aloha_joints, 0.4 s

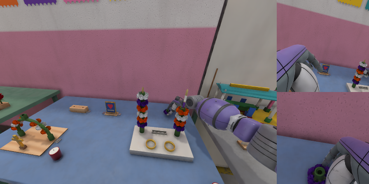R joints 103 40 -71 53 -103 37 -142, 756 -280 22, 19 46 -87, 94 -33 3, 28, tips 15 16 124, 15 75 126, 7 43 73, -10 40 65. L joints 126 125 -61 115 150 -66 10, 313 367 360, 17 -76 -62, -98 -4 -21, 42, tips 15 -8 124, 15 -86 125, 7 -44 74, -10 -41 66. Torso joints 296. Base. Head -6 26. Camera 211 -10 449, 90 -9 -43, -10 -99 0
[2.192, 2.179, -1.071, 2.011, 2.614, -1.144, 0.168, 0.44, 0.015, -0.008, 0.124, 0.015, -0.086, 0.125, 0.007, -0.044, 0.074, -0.010, -0.041, 0.066, 1.804, 0.698, -1.233, 0.917, -1.792, 0.644, -2.486, 0.29, 0.015, 0.016, 0.124, 0.015, 0.075, 0.126, 0.007, 0.043, 0.073, -0.010, 0.040, 0.065, 0.296, 0.000, 0.000, 0.000, -0.105, 0.449]

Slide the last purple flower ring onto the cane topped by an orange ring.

[2.192, 2.180, -1.071, 2.011, 2.614, -1.145, 0.167, 0.44, 0.015, -0.008, 0.124, 0.015, -0.086, 0.125, 0.007, -0.044, 0.073, -0.010, -0.041, 0.066, 1.847, 0.742, -1.233, 0.998, -1.808, 0.702, -2.439, 0.12, 0.015, 0.024, 0.123, 0.016, 0.068, 0.125, 0.007, 0.043, 0.068, -0.010, 0.040, 0.061, 0.296, 0.000, 0.000, 0.000, -0.104, 0.451]
